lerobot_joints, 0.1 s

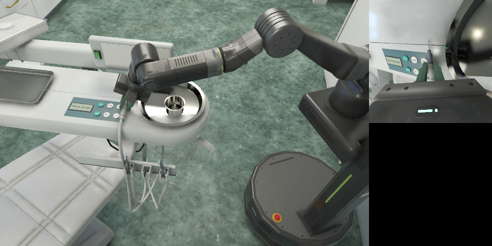R joints -84 72 25 -8 61 109, 243 816 944, 17 35 -92, -35 -85 -39, 16. Torso joints 480. Camera -451 855 1663, 60 -22 -77, -32 -95 2
{"j1.pos": -83.7, "j2.pos": 72.5, "j3.pos": 24.8, "j4.pos": -8.3, "j5.pos": 61.2, "j6.pos": 109.1, "grip.pos": 15, "t1.pos": 480.3}

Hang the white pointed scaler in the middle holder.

{"j1.pos": -84.0, "j2.pos": 72.0, "j3.pos": 24.8, "j4.pos": -8.8, "j5.pos": 61.8, "j6.pos": 109.5, "grip.pos": 0, "t1.pos": 480.3}
